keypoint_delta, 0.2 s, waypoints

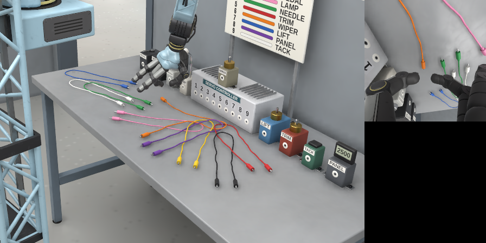R -29 786 1869, -19 96 21, -90 -8 -42, 24, tips 0 -25 158, 30 123 158, 0 23 160, -30 125 157. Camera 866, 2 45 89, 100 -4 0

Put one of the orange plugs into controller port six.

R501511510485501492500501485t500500500i500503497m500500500r500500500
